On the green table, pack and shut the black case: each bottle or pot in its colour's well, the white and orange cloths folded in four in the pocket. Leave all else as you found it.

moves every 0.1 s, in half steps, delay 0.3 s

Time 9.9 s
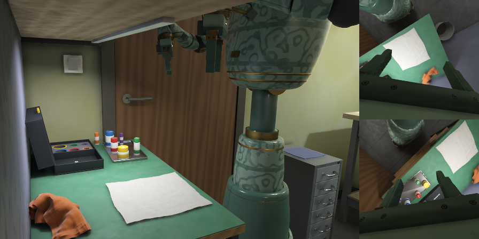C511 R488506555511597477499477403070e525469623 L521501430500600501475501403110e583464396

R487488529516494509500e494492504
R490492522513496506500e497494503
R493492516509498504500e497494503
R496496509
R498498504502498501500
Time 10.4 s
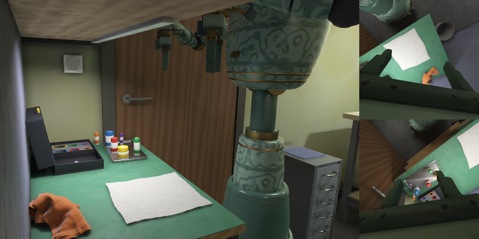C511 R484502566502600496508496400070e523466625 L521501430500600501475501403110e583464396

hold
hold
hold
B503500505
B509500516
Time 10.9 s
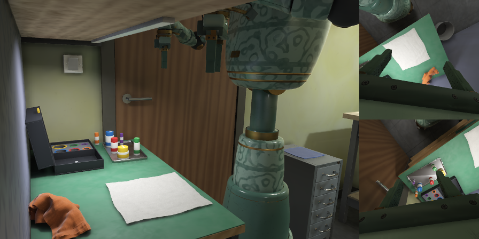C511 R483501568500600500510500401070e523465625 L521501430500600501475501403110e583464396

B516501529
B521502538
B524502542
B523502541
B520501536
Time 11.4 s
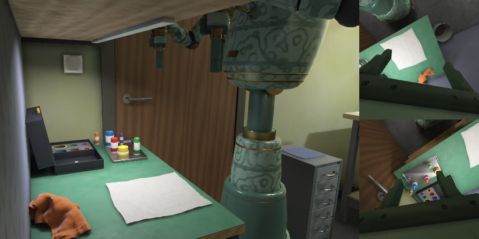C511 R476501560500600500516500401070e514465621 L523501425500600500481500402110e585464395

R505498503 B515501528
B508501515
hold
hold
hold
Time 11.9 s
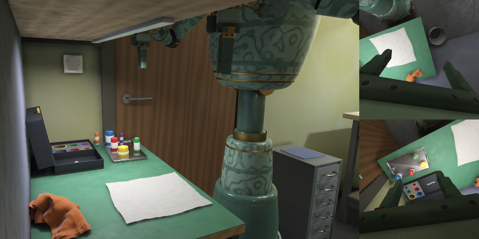C511 R461501540500600500529500404070e490465605 L525501413500600501494501400110e592464391

hold
hold
hold
hold
hold
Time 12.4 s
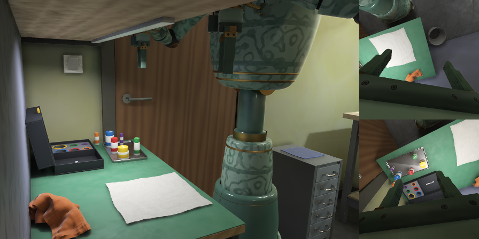C511 R461501540500600500529500404070e489465604 L526501413500600500495500400110e593464391

hold
R500504500e491488509 L500504500e500494493
R500514500e481478516 L500514500e500488483
R500522500e480480518 L500522500e500492480
R500528500e482492514 L500528500e498502482
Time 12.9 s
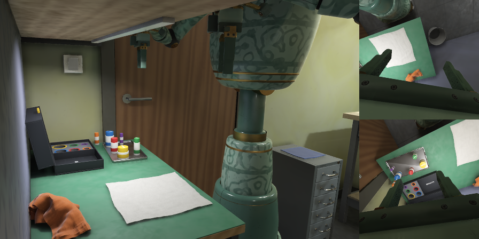C511 R461501540500600500529500404070e489465604 L525501413500600501495501400110e593464391

R500536500e485504511 L500536500e499512484
R500544500e487512511 L500544500e499520487
R500552500e490518507 L500552500e500526490
R500546500e491522506 L500546500e500528493
R500538500e492524504 L502540501e500528493
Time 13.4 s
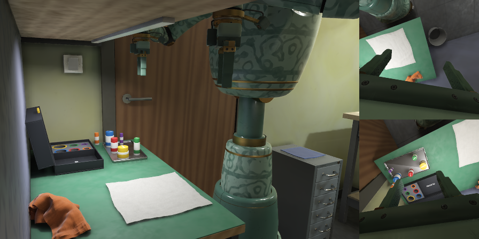C511 R461510540500600501529500404070e484463608 L525510413500600500495500400110e592464387

R502538501e493526503 L502538501e497530493
R502538501e493530503 L500538500e497532493
R500544500e494532501 L500544500e497534493
R500542500e494532501 L500542500e499532494
R500540500e494530501 L500540500e499532494
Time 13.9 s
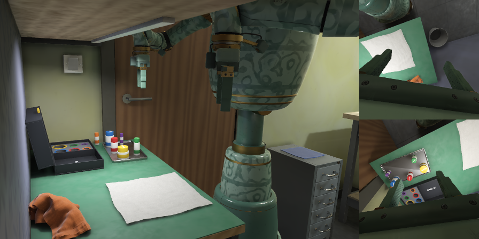C511 R461522540500600500529500404070e482469609 L525522413500600500495500400110e592472384

R500540500e494530501 L502540501e499532494
R500536500e494530501 L502536501e497532493
R502540501e494534501 L500540500e496536495
R502544501e494534501 L500542500e496536495
R500540500e494534501 L500540500e497536493
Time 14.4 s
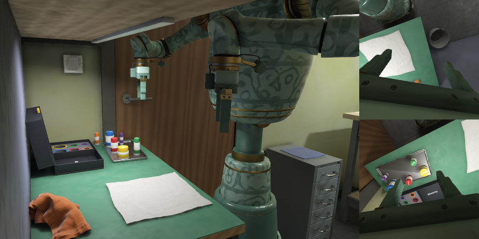C511 R461534540500600500529500404070e480477610 L526534413500600500495500400110e592481383

R500542500e494536501 L500544500e496536495
R502542501e494534501 L500542500e496536495
R500540500e494534501 L500538500e497536493
R500542500e493536500 L502542501e497538493
R500544500e493536500 L502544501e497538493
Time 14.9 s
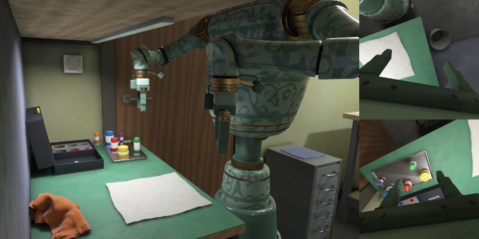C511 R461546540500600500529500404070e479487610 L525546413500600500495500400110e591491381

R500542500e493536500 L500544500e497538493
R500540500e494534501 L500542500e496536495
R502540501e494532501 L502538501e496534495
R502538501e493532500 L502538501e496532492
R502538501e493532500 L500538500e496534492
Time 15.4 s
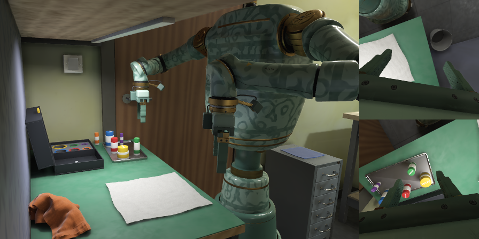C511 R461558540500600500529500404070e477497610 L525558413500600500495500400110e590501379

R500532500e492530501 L500532500e496532492
R500524500e493524500 L500524500e496526492
R500516500e494514501 L500516500e497514493
Le498504496
R502502501
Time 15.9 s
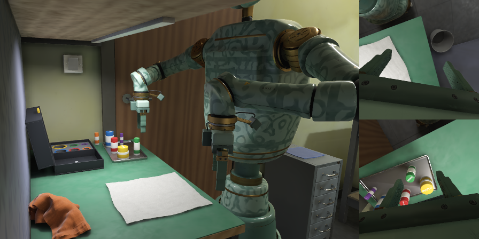C511 R461568540500600500529500404070e475505611 L525568413500600501495501400110e589511377

hold
hold
hold
E489510
E468529
E447547
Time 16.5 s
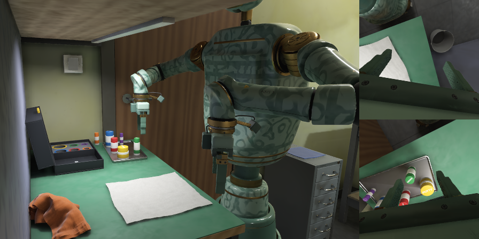C511 R461569540500600500529500404070e475507611 L525569413500600500495500400110e588512376

E443551
E459536
hold
hold
hold
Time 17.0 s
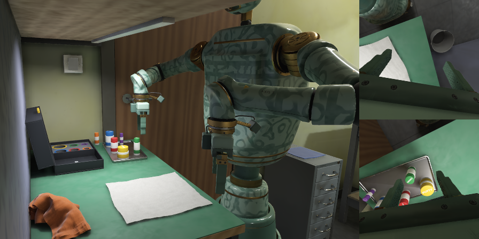C511 R461569540500600500529500404070e475507611 L525569413500600500495500400110e588512376

hold
hold
hold
R487500512499500502500
R468500528499502504500
R446500545499502508500
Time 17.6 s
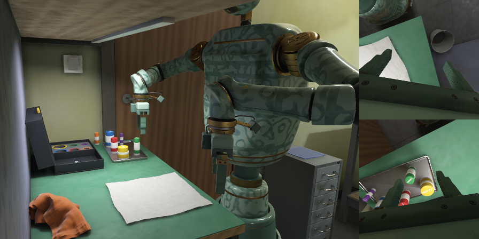C511 R461569540500600500529500404070e475507611 L525569413500600500495500400110e588512376

R426500557497502514496
R416500566495504517500
R412498571495506519497
R410498570494506521500
R413500569495506524500
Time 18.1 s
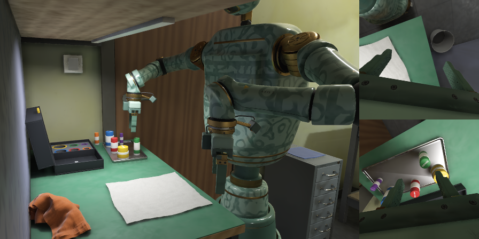C511 R447569551493600498527500404066e478499616 L525569413500600500495500400110e588512376

R419508565496506522500
R428516558495506517500
R446520543497504512500
R468522528500502506497
R487514512499500504497
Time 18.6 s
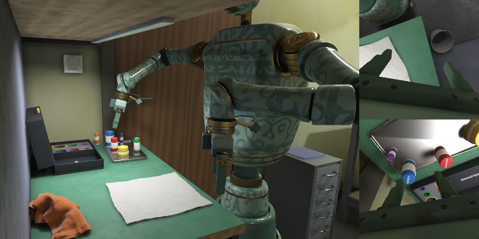C511 R424570570474596494522500402063e483487620 L525569413500600500495500400110e588512377

hold
hold
hold
hold
hold
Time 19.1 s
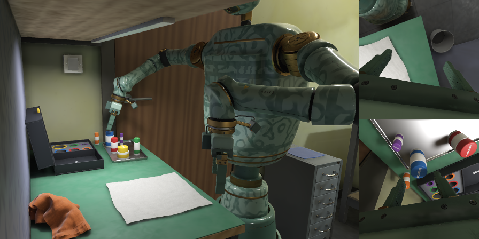C511 R417574575469595493521500402060e483488620 L525569413500600500495500400110e588512376

R500514500500500500497
R500530500500500500493
R502534501
R502530501
R502516501
R502504501
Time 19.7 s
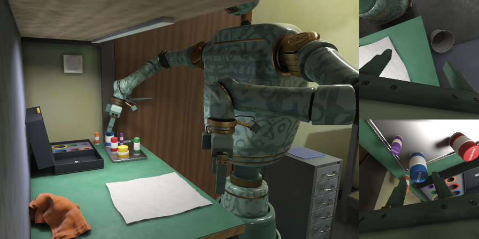C511 R417578575469595493521500402053e482490620 L525569413500600500495500400110e588512377

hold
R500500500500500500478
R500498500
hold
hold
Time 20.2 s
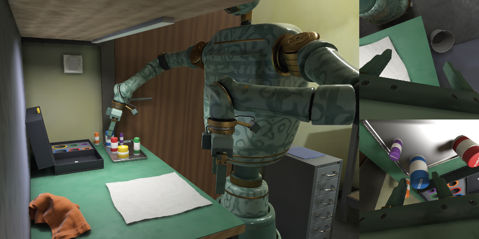C511 R418581575469595493521500402052e482493619 L525569413500600500495500400110e588512377

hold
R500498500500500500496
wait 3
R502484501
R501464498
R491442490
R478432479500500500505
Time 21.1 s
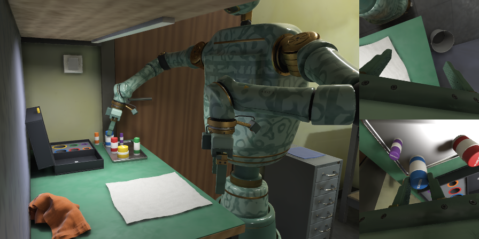C511 R418581575470595493521500402034e482493619 L525569413500600500495500400110e588512377

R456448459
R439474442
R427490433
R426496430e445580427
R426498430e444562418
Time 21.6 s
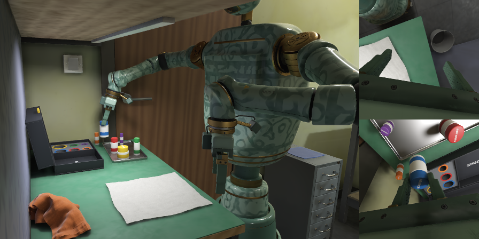C511 R411567568470595493521500402035e481493619 L526569413500600500495500400110e588512377

R426498430
R430504432
R433510435
R438518444
R446524451
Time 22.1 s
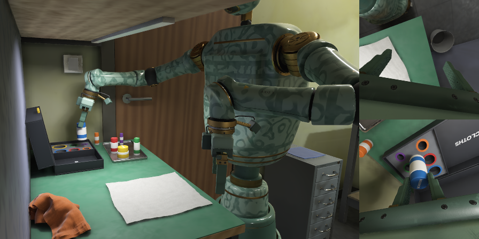C511 R390567550470595493521499402034e466513599 L525569413500600500495500400110e588512377

R461522463
R473516475
R487510490
hold
hold
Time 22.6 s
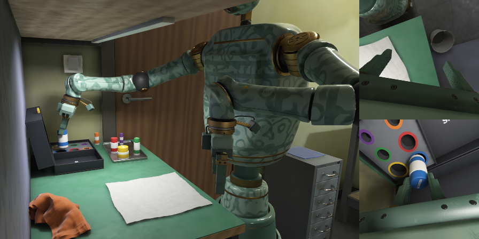C511 R376572536470595493521500402034e457518575 L525569413500600500495500400110e588512377

hold
hold
R502502501
R502508501
R502510501
R503510499
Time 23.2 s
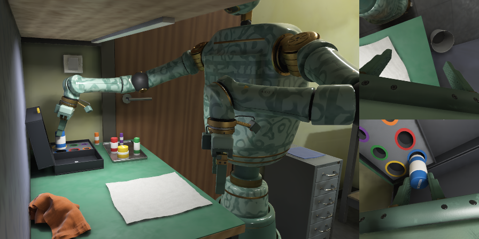C511 R375573535470595493521500402034e456518572 L525569413500600500495500400110e588512377

R502510501
R502510501
R500510500
R500510500
R500510500
